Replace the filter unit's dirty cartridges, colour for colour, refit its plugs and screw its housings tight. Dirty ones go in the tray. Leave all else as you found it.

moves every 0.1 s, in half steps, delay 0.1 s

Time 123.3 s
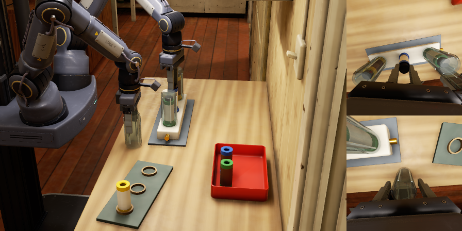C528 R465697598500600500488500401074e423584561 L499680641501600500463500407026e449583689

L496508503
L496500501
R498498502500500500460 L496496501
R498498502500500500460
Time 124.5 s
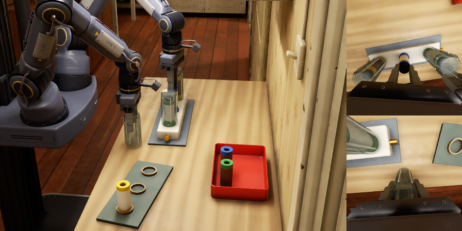C528 R465697598500600500488500401054e422584561 L499680641501600500463500407026e449583689

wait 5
L498496502500500500516
L498498502500500500520
hold
hold
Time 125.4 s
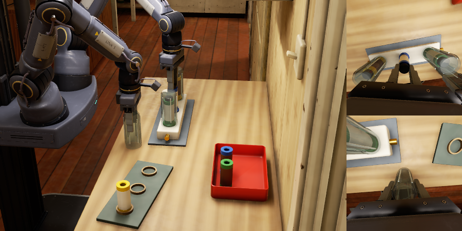C528 R465697598500600500488500401054e422584561 L499680641501600500463500407027e449583689

hold
L498498500
R498488500 L498488500
R498476502500498500500 L499474504
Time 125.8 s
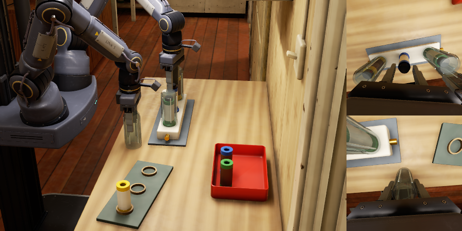C528 R465696598500600500488500401054e422584561 L499679641500600500463500407046e449583689

R499454504500492500500 L498458523
R502436510500486500500 L499450547
R505418528500480500500 L500454577
R509410549500476500500 L502466597
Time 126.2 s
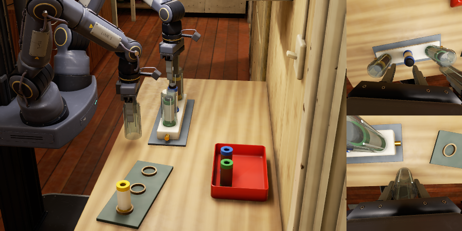C528 R466686600500600500495500400054e416581562 L499670648501600500463500407046e445580693

R513418571500474500500 L504478605
R518432586500474500500 L502486608
R530444596500476500500 L502492609500500502500
R542448594500476500500 L502494609
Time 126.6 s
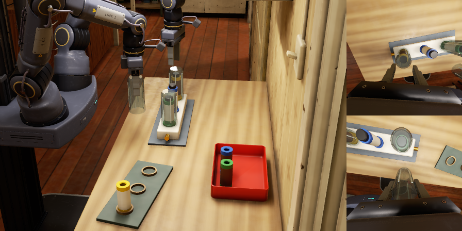C528 R470669615500600500514500401054e416579565 L500666670501600500463500407046e439577706

R555450587500476500500 L502494609
R567452575500476500500 L502494608
R579456562500476500500 L502496608
R583460552500476498500 L502496606
